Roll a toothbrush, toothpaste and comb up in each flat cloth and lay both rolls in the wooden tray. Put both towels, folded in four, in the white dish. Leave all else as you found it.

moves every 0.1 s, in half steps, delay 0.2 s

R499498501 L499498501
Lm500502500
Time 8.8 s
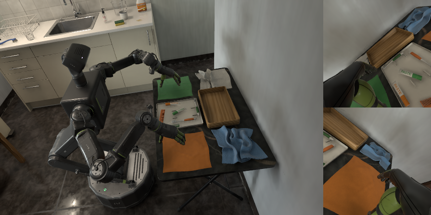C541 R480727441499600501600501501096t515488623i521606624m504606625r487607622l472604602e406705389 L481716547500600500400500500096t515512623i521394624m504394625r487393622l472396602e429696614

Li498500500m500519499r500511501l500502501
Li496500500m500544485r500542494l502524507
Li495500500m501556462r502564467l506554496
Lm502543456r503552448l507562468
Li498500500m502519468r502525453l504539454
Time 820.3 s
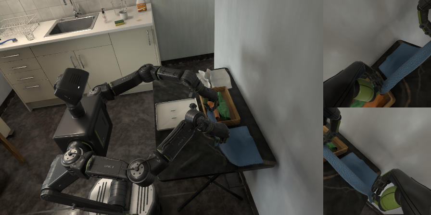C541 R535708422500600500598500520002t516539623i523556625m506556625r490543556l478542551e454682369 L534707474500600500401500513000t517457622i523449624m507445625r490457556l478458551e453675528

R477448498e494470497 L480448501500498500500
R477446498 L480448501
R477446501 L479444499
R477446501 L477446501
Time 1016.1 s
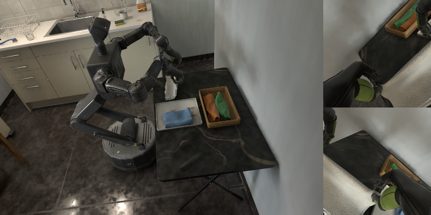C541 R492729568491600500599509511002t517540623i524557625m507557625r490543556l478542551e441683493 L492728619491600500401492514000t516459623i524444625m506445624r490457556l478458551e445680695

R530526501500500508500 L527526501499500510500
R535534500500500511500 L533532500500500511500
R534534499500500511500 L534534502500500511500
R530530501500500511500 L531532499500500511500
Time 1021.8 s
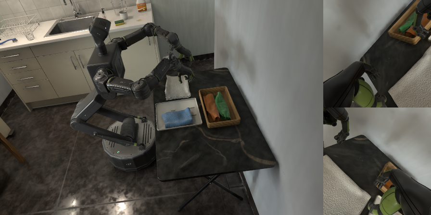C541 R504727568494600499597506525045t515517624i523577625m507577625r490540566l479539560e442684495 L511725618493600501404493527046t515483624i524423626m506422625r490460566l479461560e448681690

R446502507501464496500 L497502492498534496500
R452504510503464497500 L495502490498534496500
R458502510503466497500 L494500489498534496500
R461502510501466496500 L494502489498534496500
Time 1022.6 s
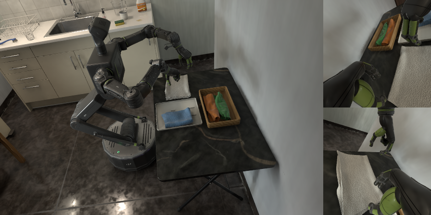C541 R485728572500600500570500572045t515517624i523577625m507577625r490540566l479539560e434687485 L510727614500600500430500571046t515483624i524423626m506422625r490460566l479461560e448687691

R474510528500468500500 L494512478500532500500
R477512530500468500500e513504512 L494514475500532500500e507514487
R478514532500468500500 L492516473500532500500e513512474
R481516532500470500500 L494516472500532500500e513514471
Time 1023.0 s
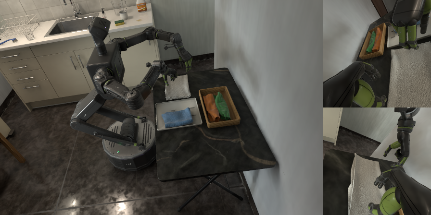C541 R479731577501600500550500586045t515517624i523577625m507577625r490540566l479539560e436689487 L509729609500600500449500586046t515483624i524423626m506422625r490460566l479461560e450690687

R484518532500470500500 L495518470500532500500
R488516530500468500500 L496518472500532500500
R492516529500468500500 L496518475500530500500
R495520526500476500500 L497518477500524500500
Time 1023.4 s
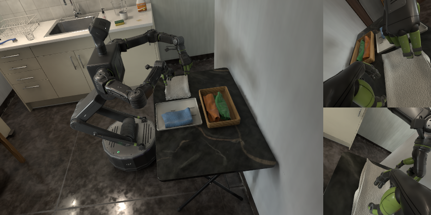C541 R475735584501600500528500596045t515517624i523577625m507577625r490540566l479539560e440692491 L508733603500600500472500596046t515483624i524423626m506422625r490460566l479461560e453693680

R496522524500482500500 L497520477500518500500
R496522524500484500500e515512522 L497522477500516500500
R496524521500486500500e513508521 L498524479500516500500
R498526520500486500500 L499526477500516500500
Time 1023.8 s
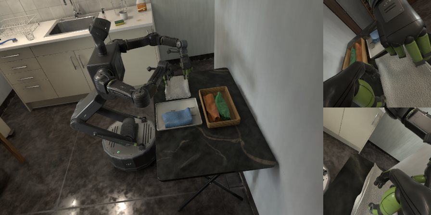C541 R475739589500600500511500599045t515517624i523577625m507577625r490540566l479539560e444695497 L508738597500600500489500599046t515483624i524423626m506422625r490460566l479461560e455697673

R498528520500486500500 L499526480500514500500
R499514513 L498514487
R499502504500498500500
hold
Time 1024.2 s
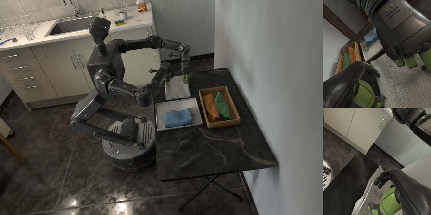C541 R475745594500600500501500600045t515517624i523577625m507577625r490540566l479539560e446698500 L508744593500600500500500600046t515483624i524423626m506422625r490460566l479461560e456699667

R497498500
hold
hold
L499498501
R500498500 L500498503
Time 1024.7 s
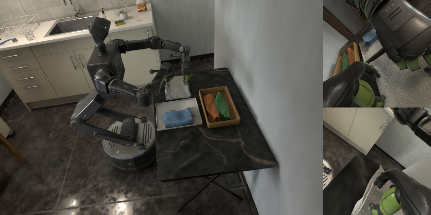C541 R475745594500600500500500600045t515517624i523577625m507577625r490540566l479539560e446698500 L508744593500600500500500600046t515483624i524423626m506422625r490460566l479461560e456699667

hold
hold
hold
R503512500 L497512500
R508524500 L500524500
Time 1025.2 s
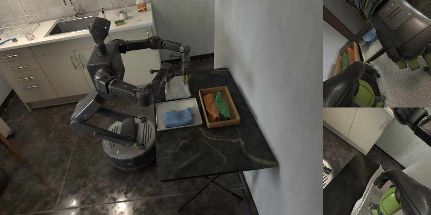C541 R475745594500600500500500600045t515517624i523577625m507577625r490540566l479539560e446698500 L508744593500600500500500600046t515483624i524423626m506422625r490460566l479461560e456699667

R508524500 L500524500
R504518501 L499518501
R501514501 L497514500
R499510501 L499510501
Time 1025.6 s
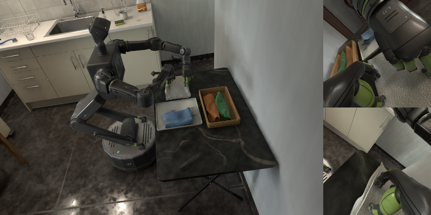C541 R477750593500600500500500600045t515517624i523577625m507577625r490540566l479539560e446701501 L508749593500600500500500600046t515483624i524423626m506422625r490460566l479461560e456702667

R499508501 L499508501
R499506501 L497506500
R500506500 L497504500
L499504501m500500501
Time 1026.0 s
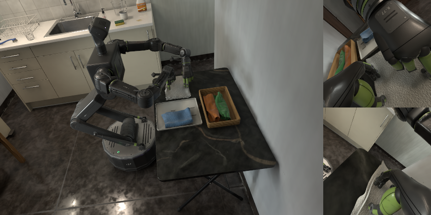C541 R477752594500600500500500600045t515517624i523577625m507577625r490540566l479539560e446702501 L508751593500600500499500600046t515483624i524423625m506423625r490460566l479461560e456703667

L499504501
Ri500501501
Rt501499501m500501500 Lt500500501
hold
Rt500505500i500495500m500496500 Lt500495500i500505500m500505500
R497506500 Lt500497500i500501500m500501500
Lt501491498i499505499m500504499r500500499l500499498
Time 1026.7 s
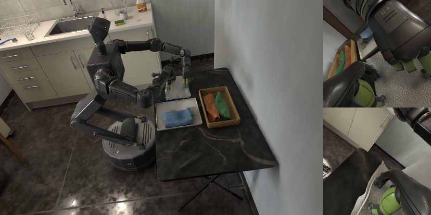C541 R477752594500600501500499600045t515517625i524576626m507577625r490540566l479539560e446702501 L508751593500600500500500600044t515483625i524424625m506424625r490460566l479461560e456704666

Rt500506499l500500499 Lt501485497i499507499m500507498r500500497l501500497
Rt501511498i499494499m500496499r500500497l500500497 Lt501484497i499508499m500508498
Rt501516497i499491498m499493498 Lt501488498i500507499r500500497l501499497
Rr500500497 Li500505499m500504500r500500497l501500497
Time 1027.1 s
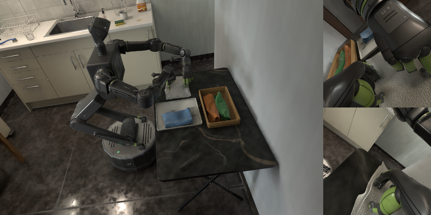C541 R477752594500600501500499600034t515524624i524573625m507573625r490540565l479539559e446702501 L508751593500600500500500600024t516470622i523430625m506431624r490460563l479461558e456704666

Rt500506499i500495499r500500497l501501498 Lt500500501i500502500
Rt500503500i500496500m500498500l501501498 Lt500500501i500502500r500500497l500500498
Rt501506499i500495500m500496500r500500497l501501498 Lt500494499i499505500m500505500r500500497l500500498
Ri500494500r500500497l500500498 Lt500492498i499506499m500506499l500500498
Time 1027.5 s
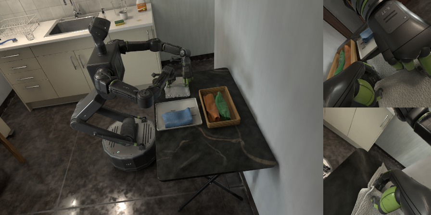C541 R477753594500600501501499600018t515534622i523566624m506567623r490540561l479540556e446702501 L508751593500600500500500600018t516467623i523434624m506433624r490460560l479461555e456704666

Rt501508498i500494499m500495499l500500498 Lt500492498m500507499r500499498l500499498
Rt501508498i499493499m500496499r500501497l500500498 Lt500492498i500505499
Rm500496500l500501498 Lm500506499
Rt501508498i499493499m500496500 Lt500491497i500505499r499499499l500499499
Ri500493498m500496499r499501499l500501499 Lm500506498
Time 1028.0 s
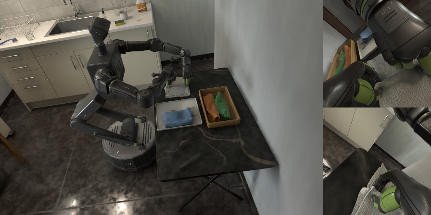C541 R477752594500600501501499600013t516536622i523564625m506563623r490540558l479540553e446702501 L508751593500600500500500600012t516465623i523438624m506436624r491459558l479460552e456704666

Rt500509497i500493498m500495498l500501499 Lt500490497m500506498r499499499l500499499
Ri500493498r499501499 Lr500499499
Rr500502499 Lr500498499
Li499504499
Lm500506499
hold
Lt500490497i500504499
Li500504499
hold
Lt500489496i499505499m499506498
R496500499 L499498501
R496498499 L499494501
R497492500 L499490501
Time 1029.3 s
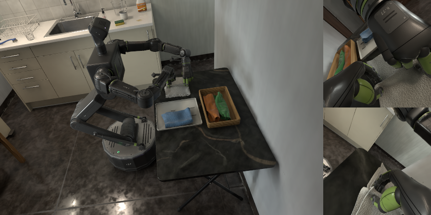C541 R477752594500600500501500600011t516536622i524562625m506562624r490543556l478542551e446702501 L508751593500600500500500600009t517464623i523441624m506439624r490457556l478458551e456704666

R497486500500498500500 L499486501
R496482502i499495499 L499482501
R497478500t500508498 L497476500
R497472500 L497472500
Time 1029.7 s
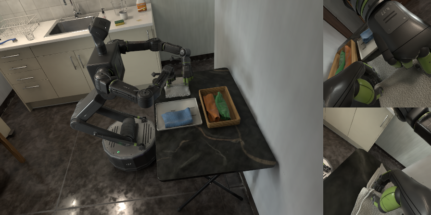C541 R477751594500600500500500600009t516537622i524560624m506562624r490543556l478542551e446701501 L508749593500600500500500600007t517463623i523441624m506440624r490457556l478458551e456702667

R497470500t500509498m500495499 L499470501
R497470500t500509497i499495498 L499468501
R497468500m500494498 L499468501
R496464502t500509497e504480501 L497466500e501480499
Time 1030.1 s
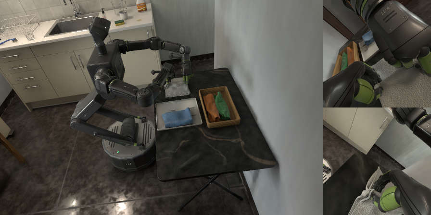C541 R477745593500600500500500600008t516538623i523560625m506562624r490543556l478542551e447698501 L508744593500600500500500600007t517463623i523441624m506440624r490457556l478458551e456700667

R496464502e504476501 L497464500e501478499
R494462500 L496462502e500476503
R494462500 L496458502
R493456502 L494456500
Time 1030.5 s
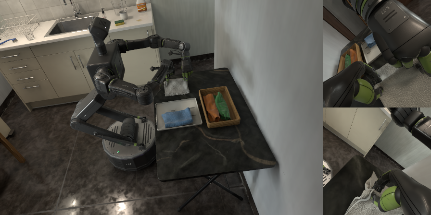C541 R476738593500600500500500600008t516538623i523559624m506562624r490543556l478542551e447694501 L508737593500600500500500600007t517463623i523441624m506440624r490457556l478458551e456695668

R493454502 L494454500
R493452502 L494452500
R493454502 L494452500
R493458502 L494458500
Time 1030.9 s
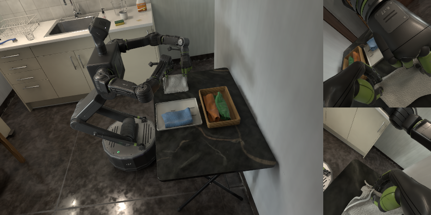C541 R476729593500600500500500600008t516538623i523559624m506562624r490543556l478542551e447690501 L507727593500600500500500600007t517463623i523441624m506440624r490457556l478458551e457690668

R493462502 L496462502
R494464500 L496464502
R493466502 L494466500
R492470500e500480503 L494470500
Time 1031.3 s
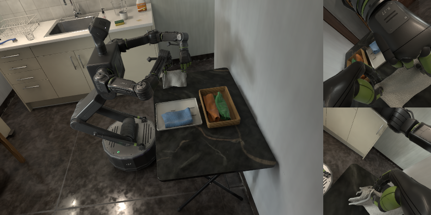C541 R475720594500600500500500600008t516538623i523559624m506562624r490543556l478542551e447686502 L506719593500600500500500600007t517463623i523441624m506440624r490457556l478458551e456686667

R494474500 L494474500
R494484500 L497484500
R496494502
hold
